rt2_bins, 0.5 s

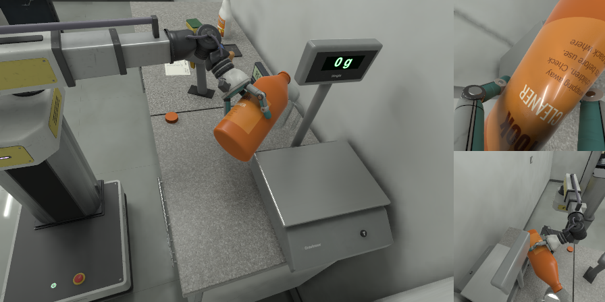R 164 732 185, 73 42 -53, -42 -33 -84, 83, tips 0 -42 149, 40 35 146, -47 26 147. Camera 613 447 660, -58 28 -77, 30 95 12

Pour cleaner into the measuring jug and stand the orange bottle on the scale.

0 128 127 129 124 124 128 133 128 128 128 128 128 128 128 128 128
